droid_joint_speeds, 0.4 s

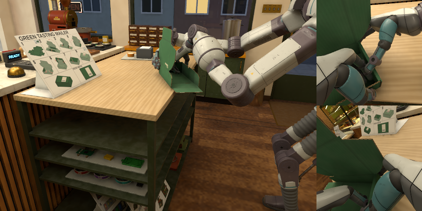R joints 78 28 -39 66 100 -77 9, 817 -74 930, -56 64 -52, 81 56 -19, 102, tips 23 -3 153, 30 117 155, 6 121 154. L joints 70 13 -46 102 25 -97 81, 735 -99 894, -10 -42 -90, -91 -34 25, 25, tips 23 -36 153, 30 -83 155, 6 -81 155. Torso joints 446. Base. Camera 469 1294 1240, 26 -88 -39, -96 -29 1

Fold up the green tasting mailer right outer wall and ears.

[-0.25, 0.22, 0.07, 0.50, -0.15, 0.37, 0.46, 0.27, -0.002, 0.002, 0.000, -0.002, 0.003, -0.002, 0.001, -0.003, 0.000, -0.03, 0.10, 0.01, 0.10, 0.22, 0.11, -0.32, 0.92, -0.003, 0.001, 0.001, -0.001, 0.004, 0.000, 0.000, 0.000, 0.000, 0.000, 0.000, 0.000, 0.000]
